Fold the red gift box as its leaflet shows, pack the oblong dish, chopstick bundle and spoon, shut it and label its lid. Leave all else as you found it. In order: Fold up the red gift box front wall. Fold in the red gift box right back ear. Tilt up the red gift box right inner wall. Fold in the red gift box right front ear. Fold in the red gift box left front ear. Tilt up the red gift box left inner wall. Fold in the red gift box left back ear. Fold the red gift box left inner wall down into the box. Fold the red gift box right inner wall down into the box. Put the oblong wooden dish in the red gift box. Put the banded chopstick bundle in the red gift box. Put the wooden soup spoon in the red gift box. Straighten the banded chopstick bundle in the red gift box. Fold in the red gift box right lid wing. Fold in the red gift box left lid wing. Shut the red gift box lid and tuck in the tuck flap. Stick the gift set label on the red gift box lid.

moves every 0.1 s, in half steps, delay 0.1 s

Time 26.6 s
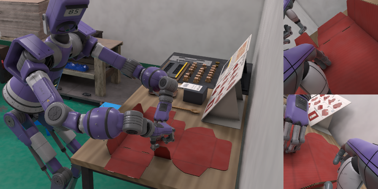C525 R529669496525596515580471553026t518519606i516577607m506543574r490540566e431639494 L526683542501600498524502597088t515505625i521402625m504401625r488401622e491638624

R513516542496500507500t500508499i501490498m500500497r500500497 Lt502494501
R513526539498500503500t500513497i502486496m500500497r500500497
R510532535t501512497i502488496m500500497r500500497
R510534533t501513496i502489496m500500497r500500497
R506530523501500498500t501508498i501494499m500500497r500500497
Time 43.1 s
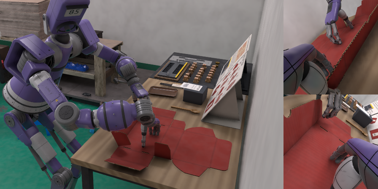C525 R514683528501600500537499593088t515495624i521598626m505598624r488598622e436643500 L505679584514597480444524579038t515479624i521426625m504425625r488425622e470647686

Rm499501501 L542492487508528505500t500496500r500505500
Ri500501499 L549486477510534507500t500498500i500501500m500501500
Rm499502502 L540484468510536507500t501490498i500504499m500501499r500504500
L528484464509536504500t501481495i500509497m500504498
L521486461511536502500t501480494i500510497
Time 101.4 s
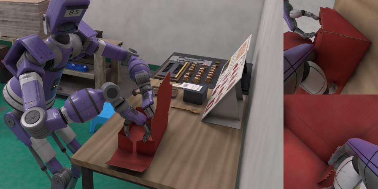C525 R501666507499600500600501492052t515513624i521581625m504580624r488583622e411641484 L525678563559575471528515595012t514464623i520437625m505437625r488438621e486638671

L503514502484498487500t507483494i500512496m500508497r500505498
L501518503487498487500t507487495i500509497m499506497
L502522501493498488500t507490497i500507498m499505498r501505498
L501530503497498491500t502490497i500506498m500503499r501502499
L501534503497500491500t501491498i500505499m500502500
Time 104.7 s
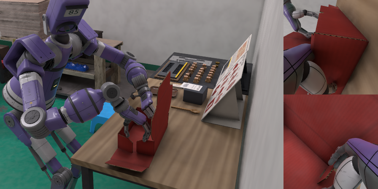C525 R501666507499600500600501492053t515513624i521581625m504581625r488583622e411641484 L525678563565568467526520594006t513464623i521445623m505442624r488439621e482644672

Lt504485495
hold
L502532501
Lm500501499
hold
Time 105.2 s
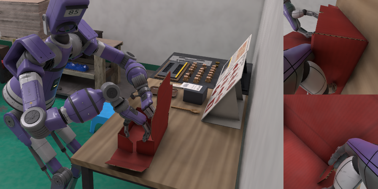C525 R501666507499600500600501492053t515513624i521581625m504581625r488583622e411641484 L525679563565568468526520594006t513464623i521445623m504442624r488439621e483644672

L502528501t505479492i499506498m500503499r500503499
L502520501497504493500t506474489i499509497m500505498r500504499
L502514501t506472488i499511496m500506498
L502512501497504493500m500507498
hold
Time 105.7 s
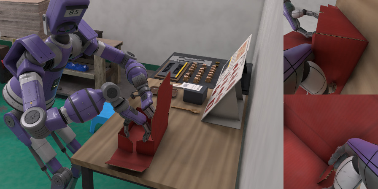C525 R501666507499600500600501492053t515513624i521581625m504581624r488583622e411641484 L525679563565569468526520595004t512463623i520445623m504442624r487439622e483644672

Lr501505498
Lm500506497
hold
L503512499496504495500
hold
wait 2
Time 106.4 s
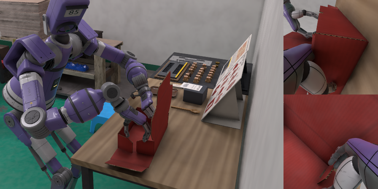C525 R501666507499600500600501492053t515513624i521581625m504581624r488583622e411641484 L525679563565569468526519594004t513463623i520446623m504443624r488440621e483643672

L503512499497504498500t505474488i500510495r500503499
Lt505477490i500508496m501505497
L503514499t505479491i500507497m501504498
L503520499494504494500t504480492i500506497
L502526501494502491500t504481493i500506498
L502532501495502490500t504482493i500505498m500503499
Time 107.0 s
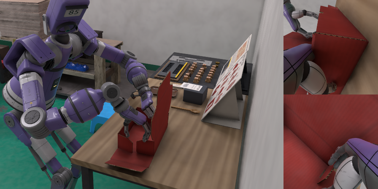C525 R501666507499600500600501492053t515513624i521581625m504581624r488583622e411641484 L525679563565569467527520594005t513464623i520445623m505443624r487440621e483643673

L502532501498502489500t504482494
L502532501
L502532501497504491500t504483494
hold
Li500504499
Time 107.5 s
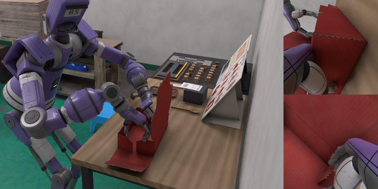C525 R501666507499600500600501492053t515513624i521581625m504581624r488583622e411641484 L525679563566568467526520594005t512464623i521445623m505442624r487439622e482645672

hold
hold
hold
hold
hold
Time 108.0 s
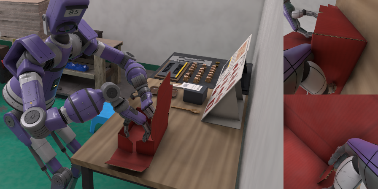C525 R501666507499600500600501492053t515513624i521581625m504581624r488583622e411641484 L525679563566568467526520594005t512464623i521445624m505442624r487439622e482645672

L504516498510506495500
L506504494522508500500t504485495i500505498r500503499
L506502494513508499500t502495499i500502499m500501500r500501500
R500506500 L505502496504504498500t500501500i500501500m500499500r500499500e508486495
Lt499502500i500499500r500497500
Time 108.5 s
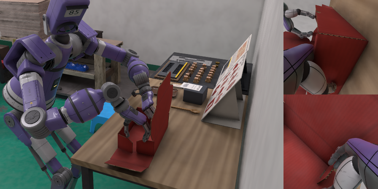C525 R501666507499600500600501492053t515513624i521581625m504580624r488583622e411641484 L525679563563572473529510595005t512463623i521444624m505442624r487440621e486639670

Lt500502500i500499500m500498500r500497500
L500502500m500498500r500497500
L500500500500500500500t500502500i500499500m500498500r500498500
L500488500507500507500t500502500i500498500m500498500r500498500
L501476498515502517500i500498499
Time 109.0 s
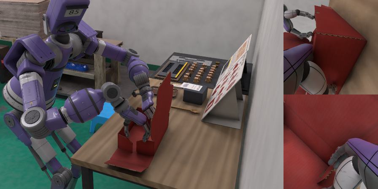C525 R501666507499600500600501492053t515513624i521581625m504580624r488583622e411641484 L526679563564572473529510595011t512466623i521442624m505439624r487436621e486639670

L501468498520502525500
L500464500520502527500t502502501i500497501m500498501
L498460499519502529500i500496502
L500462500515500531500t502502501
L499460502511498531500t502501500i500498500m499499500
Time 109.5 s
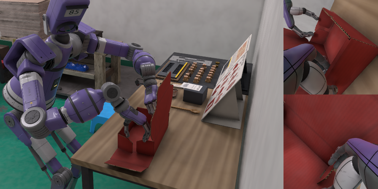C525 R501666507499600500600501492053t515513624i521581625m504580624r488583622e411641484 L525671563547587485530501596017t513469624i521438625m505437625r487435621e493627664

L497458505510496533500t501501500i500499500
L496462507510496533500t501501500
L495470508510496533500m500499500
L486484515510498535500e506482487
L481498521510498535500
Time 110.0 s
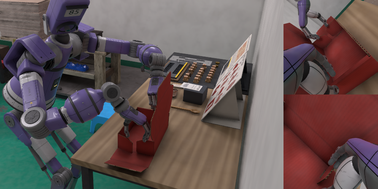C525 R501666507499600500600501492053t515513624i521581625m504580624r488583622e411641484 L523662565522597494527500596020t515471624i521436625m504436625r487435621e496621658

L485508516507500526500
L492518509503500514500
L496526502
L499528502
L500522500
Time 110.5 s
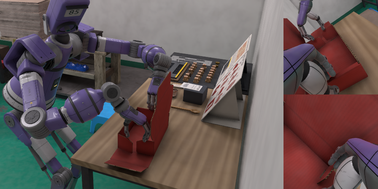C525 R501666507499600500600501492053t515513624i521581625m504580624r488583622e411641484 L518664569500600500527500596020t515471624i521436625m504436625r487435621e496621657

L501516503t500503500i500495500m500495502r500497500
L502498504t500505500i500492500m500491502r500495500
L501480498i500491500m500489503
L500474471501496498500i500496500m500490502
L497480443501490496500i500500501m500499500r500499500
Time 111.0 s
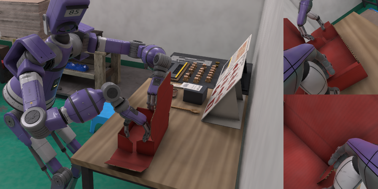C525 R501666507499600500600501492053t515513624i521581625m504580624r488583622e411641484 L518663569500600500527500596031t515475624i521429625m504430625r487431621e496621657

L497490424501486496500m500502500
L496494419499486494500i500502500m500503500e509486439
L499496447498490496500m500502500
L500498478
hold
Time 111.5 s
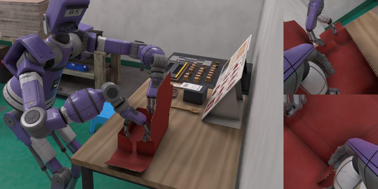C525 R501666507499600500600501492053t515513624i521581625m504580624r488583622e411641484 L518659552503600500517500598032t515476624i521430626m504429626r487430622e498618644

hold
hold
L499534480502498504500
R500502500 L500568464503496507500
R500480500 L498588470501496506500
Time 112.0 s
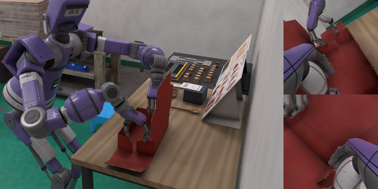C525 R501666507499600500600501492053t515513624i521581625m504580624r488583622e411641484 L518662550502600500516500599031t515476624i521430625m504430625r487430622e498619643

R500460500t500503500i500498500m500499501r500498500 L498588484
R498462499500496500500t500501500i500499500m500499500 L499572497
R497480498501492498500 L498556499e495522497
R495492492502488497500t500499500 L500540500
R493496488501480496500 L500532500
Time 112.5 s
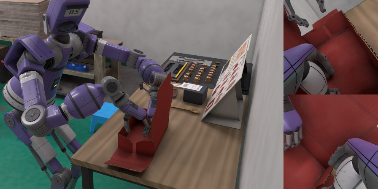C525 R501660507499600500600501495051t515514624i521580625m504580625r488581622e412639483 L517682546500600500514500599031t515476624i521430625m504430625r487430622e496629638

R494496484502474494500 L501528503
R493500481502470494500
R493500478502466494500 Lt500498500i500501500m500501500
R493500478503464492500 Lt500493499i500503499
R491500477504464493500 L499528504t501490498i499504499m500502499
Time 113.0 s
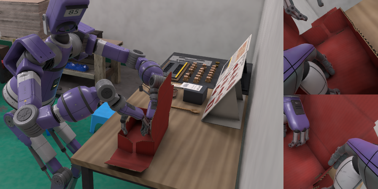C525 R499658504503600501599497516051t515514624i521580625m504580625r488581622e406637480 L517683545500600500514500599031t515477624i521431625m504431625r487430622e496630637

R491500477504464493500
R493500478503464492500 Li500502500
R493500478503466492500
R493500481502470494500
R496500483501476496500
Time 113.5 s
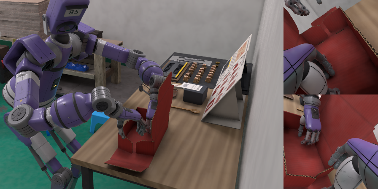C525 R496658498510599507586488550051t515514624i521580625m504580625r488581622e403637479 L517683546500600500514500599028t515476623i521434624m504433624r487430622e496630637

R499502490501484498500 Lt500492499
R501502496
R501502498500500500500
Lt500493499i500501500
hold
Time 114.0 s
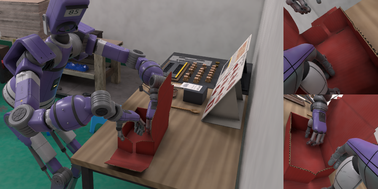C525 R495658496511599509579486560051t515514624i521580625m504580625r488581622e403637479 L517683546500600500514500599028t516476623i521434624m504433624r487430622e496630637

R502502497500498500500
R496504495504490498500
R491508492508480495500
R484512487509472494500
R482512488509466494500
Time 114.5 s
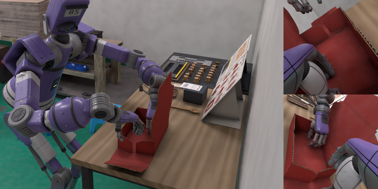C525 R493658495513598512574483565051t515514624i521580625m504580625r488581622e403637479 L517683546500600500514500599028t515476623i521434624m504433624r487430622e496630637

R480510490510464492500
R482512488513464492500
R482514488512466493500
R485516490509470494500
R488518492508476495500
